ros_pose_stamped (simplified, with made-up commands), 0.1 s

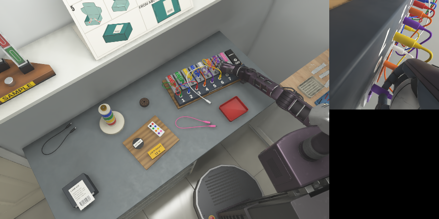R 709 -112 66, 92 -14 -37, 15 99 1, 0, tips 14 30 90, 15 47 92, 6 38 53, -9 36 47, -19 35 42. Base. Camera 12 481 1261, 40 -13 -91, -35 -94 -2
pose: {position: {x: 0.7094, y: -0.1122, z: 0.0662}, orientation: {x: 0.064, y: 0.826, z: -0.040, w: 0.559}}
gripper: {position: 0.0003}
thumb: {thumb_x: 0.0137, thumb_y: 0.0297, thumb_z: 0.0897}
index: {index_x: 0.0154, index_y: 0.0471, index_z: 0.0919}
middle: {middle_x: 0.0057, middle_y: 0.0380, middle_z: 0.0529}
ring: {ring_x: -0.0088, ring_y: 0.0358, ring_z: 0.0470}
little: {little_x: -0.0185, little_y: 0.0354, little_z: 0.0424}
base: {forward: 0.0000, left: 0.0000, turn_left: 0.000}

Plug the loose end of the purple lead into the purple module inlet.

pose: {position: {x: 0.7083, y: -0.1163, z: 0.0556}, orientation: {x: 0.064, y: 0.827, z: -0.043, w: 0.557}}
gripper: {position: 0.0000}
thumb: {thumb_x: 0.0187, thumb_y: 0.0525, thumb_z: 0.0733}
index: {index_x: 0.0212, index_y: 0.0240, index_z: 0.0725}
middle: {middle_x: 0.0057, middle_y: 0.0381, middle_z: 0.0532}
ring: {ring_x: -0.0089, ring_y: 0.0359, ring_z: 0.0469}
little: {little_x: -0.0180, little_y: 0.0349, little_z: 0.0428}
base: {forward: -0.0003, left: 0.0000, turn_left: -0.001}
